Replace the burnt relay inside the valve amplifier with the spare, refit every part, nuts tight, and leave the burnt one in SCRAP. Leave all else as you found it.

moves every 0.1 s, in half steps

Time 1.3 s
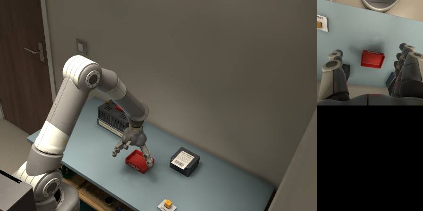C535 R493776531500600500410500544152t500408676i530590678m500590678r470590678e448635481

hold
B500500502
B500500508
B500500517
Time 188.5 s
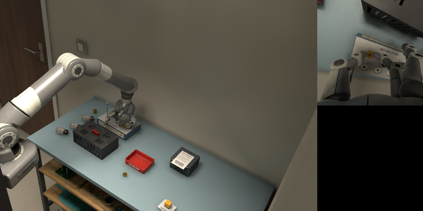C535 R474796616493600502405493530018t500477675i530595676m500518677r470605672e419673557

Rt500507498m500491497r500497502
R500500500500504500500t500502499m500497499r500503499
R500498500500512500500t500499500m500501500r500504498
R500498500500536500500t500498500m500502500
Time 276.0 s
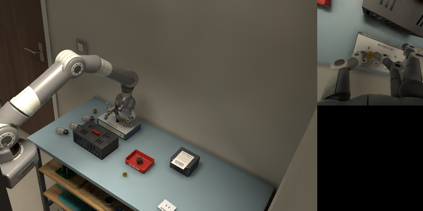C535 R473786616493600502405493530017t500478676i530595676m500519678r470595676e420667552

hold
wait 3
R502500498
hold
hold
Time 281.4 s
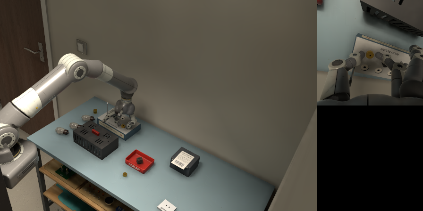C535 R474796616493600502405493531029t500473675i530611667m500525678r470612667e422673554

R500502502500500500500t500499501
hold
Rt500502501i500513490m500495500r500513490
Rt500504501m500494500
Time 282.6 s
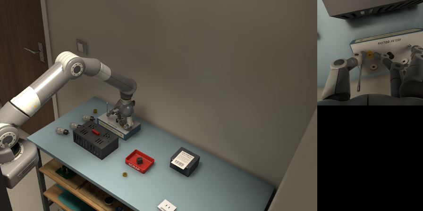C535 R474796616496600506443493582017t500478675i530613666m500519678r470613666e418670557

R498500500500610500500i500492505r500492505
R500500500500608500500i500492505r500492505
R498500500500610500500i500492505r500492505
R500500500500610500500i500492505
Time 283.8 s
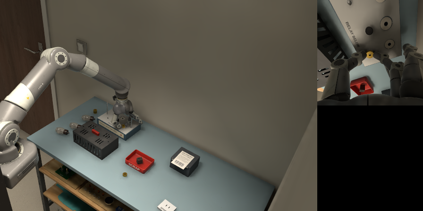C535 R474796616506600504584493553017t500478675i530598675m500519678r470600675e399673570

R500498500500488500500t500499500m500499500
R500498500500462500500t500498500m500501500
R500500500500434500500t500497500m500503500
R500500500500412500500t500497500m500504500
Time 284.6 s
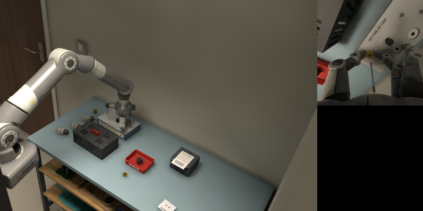C535 R474796616499600507492493599027t500473675i530600675m500524678r470601674e412670560

R502500500500392500500
R500502502500392500500i500504497r500504497
R500502500500396500500i500509494m500501500r500511493
R500502500500408502500t500499501i500510493r500511492
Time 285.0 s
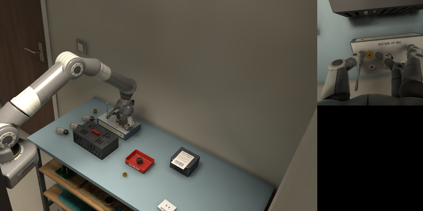C535 R474796616495600504422494562028t500473675i530609670m500525678r470610669e420671555

R500502500500426502500i500509493
R500502500502458500500i500505496
hold
R500502502500500500500t500498501
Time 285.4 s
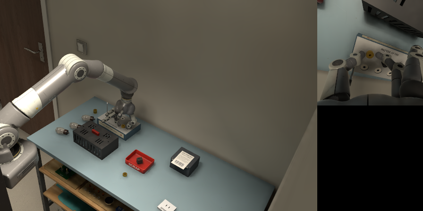C535 R474796616494600502405493530029t500474676i530615665m500526678r470618663e423673553

Ri500505496
Rt500497500
Rt500503500i500508493m500495500r500507494
Rt500505500
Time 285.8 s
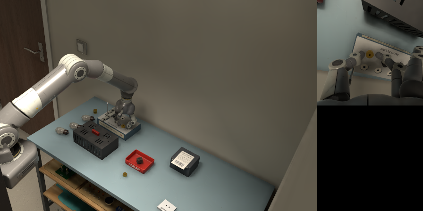C535 R474796616494600502405493530028t500473676i530620661m500525678r470619662e423673554

Rt500504500m500495500
Rt500501500i500502498m500497499
Rt500504499i500499500m500492498r500498502
Rt500508498i500496504m500487496r500493506
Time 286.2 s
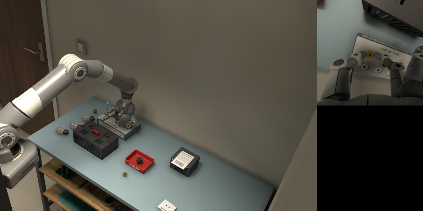C535 R474796616494600502405493531020t500476676i530622660m500520678r470624657e423673554

R498502500500506502500t500509497i500493506m500485495
R500502500500532502500i500493505r500492506
R500502500500564500500t500509497i500492506r500492506e480492512
R498502498500590500500i500494504r500492506
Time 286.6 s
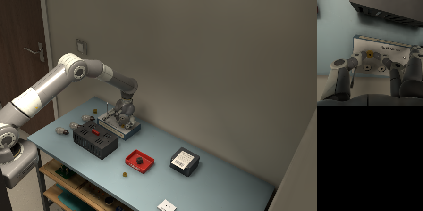C535 R474796616494600503415493553017t500478675i530613667m500518678r470615665e421672555

R498500500500604500500i500493505r500492505
R498500500500610500500r500492505
R498502500500610500500r500492505
R498500500500610500500i500500499r500492505e458496531
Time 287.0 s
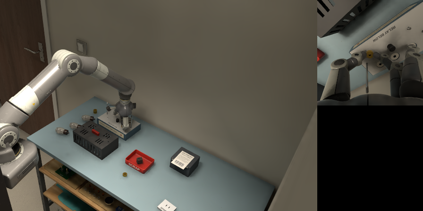C535 R474796616499600507481493598017t500478675i530607671m500518678r470605672e414670559

R498500500500610500500
R498502500500610500500t500508498i500501499m500487495
R498500500500608500500i500494503
R500500502500594500500i500492504
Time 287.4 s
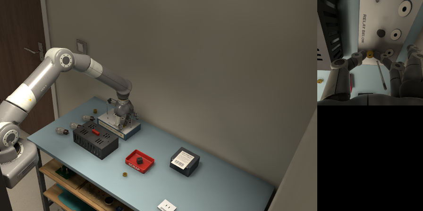C535 R474796616504600505560493580017t500478675i530606671m500518678r470599675e404671567

R500502502500576498500t500507498m500488496e464518530
R500500502500544498500t500506498i500494503m500490496
Rt500505498i500495502m500491497
Rm500492497
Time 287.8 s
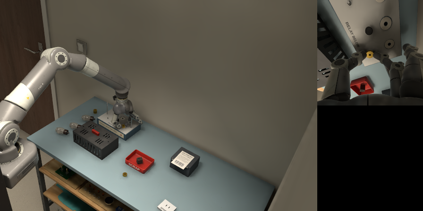C535 R474796616506600503585493553017t500478676i530597675m500519678r470599675e399673570

Rt500504499i500499500m500493498r500501499
Rt500503499i500502499m500495498
R500500500500496500500t500501500i500501500m500498500
R500498500500488500500t500499500m500501500r500500501
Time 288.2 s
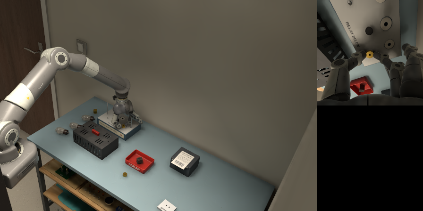C535 R474796616506600504584493554018t500477676i530596675m500519678r470600674e399673570

R500498500500462500500t500498500m500502500r500499501
R500500500500434500500t500497500m500503500
R500500498500412500500t500496500m500504500
R502500498500398500500t500495500i500514492m500505500r500512493
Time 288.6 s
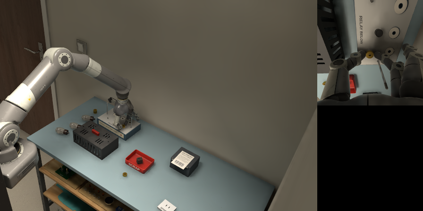C535 R474796616504600506551493586025t500474676i530596676m500522678r470599675e405670566

R502502500500394500500i500518489r500514491
R500502500500392500500t500498500i500522486r500513492e542500471
R500502500500392502500i500516489r500510492
R502502500500392502500i500510492r500511491
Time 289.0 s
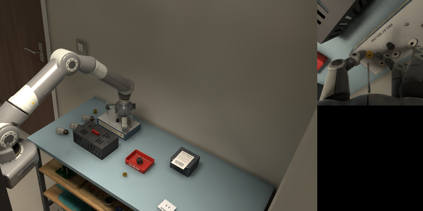C535 R473796616498600506471493596031t500472675i530620661m500526678r470614666e414670559

R502502500500392500500i500504496r500510492
R500502500502396500500i500502498r500507494
R500502500500408502500i500503497e524514487
R502502500500426500500i500503497
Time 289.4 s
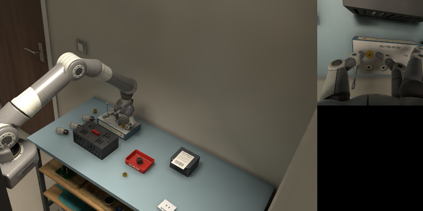C535 R474796616494600503412493548031t500472676i530620661m500526678r470622660e421672555

R500502502500458500500i500505496r500503497
Rt500499501r500503497
Rr500503497
hold
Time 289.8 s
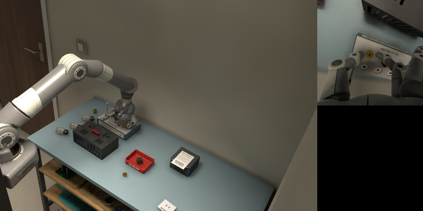C535 R474796616494600502405494530031t500472676i530623659m500526678r470619662e422673554

Rt500504501i500502498m500495500r500506495
Rt500505500m500494500
Rt500506500m500494500
Rt500504499m500496499r500502498
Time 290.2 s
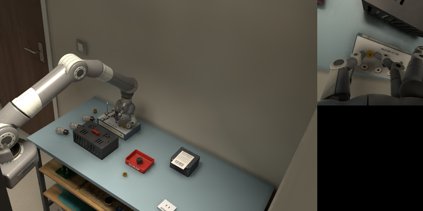C535 R474796616494600502405494530022t500476676i530622660m500521678r470624658e422673554

R498502500500506502500t500506498i500500499m500492497r500499501
R498502500500532502500t500502500i500504496m500499500r500501499
R500502500500564500500t500501500i500504497m500499500
R498502500500590500500t500504499i500503497m500493498r500501499
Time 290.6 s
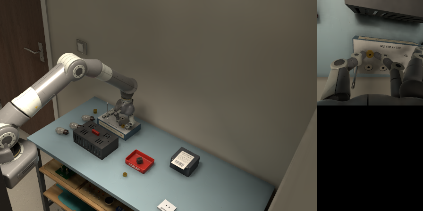C535 R474796616495600504420493560020t500477676i530622659m500520678r470623659e421672555

R498502500502604500500t500508497i500498502m500487495r500496503
R498502498500610500500t500509497i500492506m500486495r500492506e463488523
R496502497500612500500r500491507
R498502500500610500500i500492506r500495504
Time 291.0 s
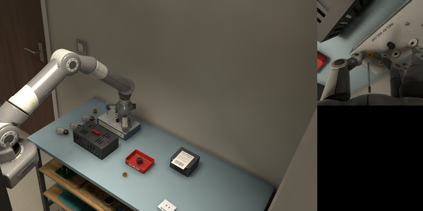C535 R474796616500600507491493599018t500478675i530615664m500519678r470610669e413670560

R498502500500610500500i500492505r500498501
R498502502500610500500t500507498i500492505r500499500
R498502502500608500500i500492505m500488496e451514538
R498502502500596500500i500492505r500495503
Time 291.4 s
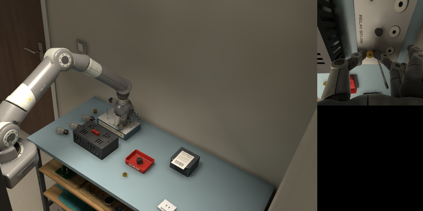C535 R474796616504600505567494574018t500478675i530606671m500519678r470608670e404671567

R498502502500576498500i500492505r500493504
R500500502500542498500i500492504m500489496r500493504
Rt500506498
R500502502502502500500m500490496r500496502
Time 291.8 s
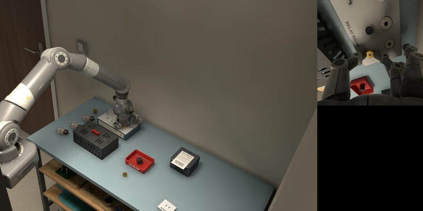C535 R474796616506600503584493553018t500478675i530597675m500519678r470601674e399673570

Ri500497501
Rr500497501
R500500502500498500500t500504499m500492498
R500500502500496500500t500501499i500501500m500497499r500501500
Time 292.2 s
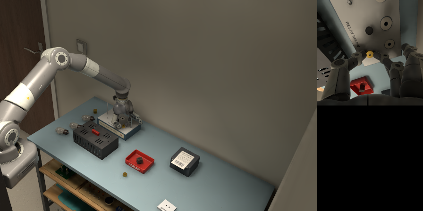C535 R474796616506600504584493554018t500478676i530595676m500519678r470597675e400673570

R500498502500488500500t500499500i500502499m500501500r500502499
R500498502500462500500t500498500m500502500
R500500500500434500500t500497500m500503500
R500500498500414500500t500496500m500505500
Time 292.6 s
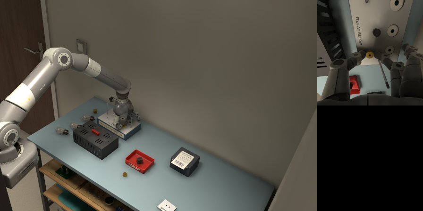C535 R473796616504600505559494580023t500475676i530596675m500522678r470599674e403671568

R502500498500400500500t500496500m500504500
R502500500502392500500i500502499m500503500r500502499
R500500500502392500500t500499500i500511495r500510495e540498471
R500500498500392500500i500510495m500501500
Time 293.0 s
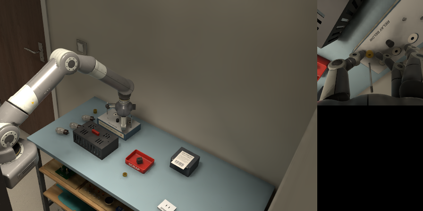C535 R474796616499600507482493598030t500472676i530603672m500525678r470606671e412669560

R500502500500392500500
R502502500500392500500
R502502500500396500500
R500502500500408500500
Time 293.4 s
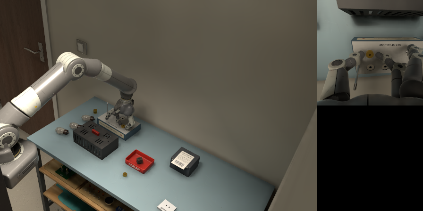C535 R474796616495600504416493555030t500472675i530607670m500526678r470609669e420671555

R498502500500426500500
R500502502500458502500
R500502502500486502500
hold
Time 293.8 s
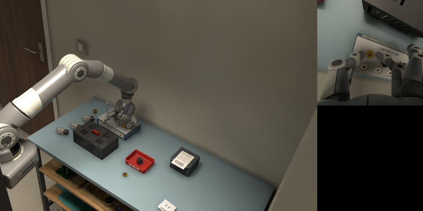C535 R474796616493600502405493530030t500473675i530607670m500526678r470609669e423673554

hold
R500502500t500504501i500518487m500495500r500515488
hold
Rt500504500m500495500
Rt500502499m500497499
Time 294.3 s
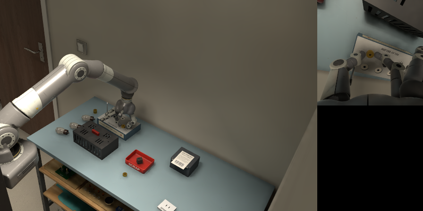C535 R474796616493600502405493530023t500475676i530623658m500522678r470623659e423673554

Rt500504498i500499500m500493497r500499501
Rt500507498i500495504m500488496r500493506
Rt500509497i500493506m500486495
Ri500492506r500492506
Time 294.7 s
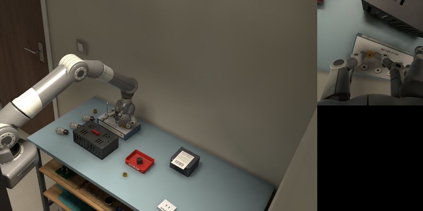C535 R474796616493600502405493530019t500477675i530620661m500519677r470619662e423673554

R500500500500518500500i500492506r500492506
R500500500500550500500i500492506r500492506
R498500500500578500500i500492505r500492505
R498500500500598500500i500492505r500493504e469488520
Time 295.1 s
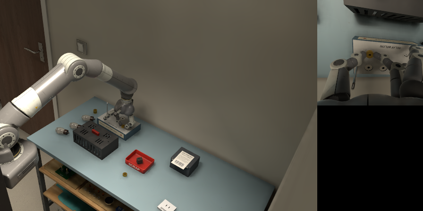C535 R474796616494600504421493561018t500477675i530610669m500519677r470609669e421672555

R498500500500606500500i500492505r500495503
R498500500500610500500i500492504r500494503
R500500500500610500500
R498500500500610500500i500496502r500495502
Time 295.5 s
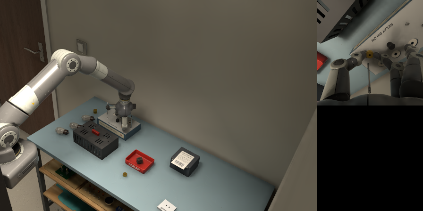C535 R474796616499600507492493599018t500477675i530599674m500519677r470601673e412670560

R498500500500610500500i500495502r500495502
R498500500500610500500r500495502e451510538
R500500500500600500500
R500500502500586500500
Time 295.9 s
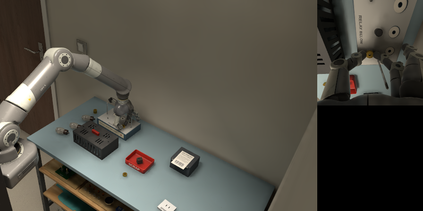C535 R474796616504600505567493574018t500477675i530595676m500519677r470596676e403671568

R500500500500560500500
R500500500500526498500
hold
hold
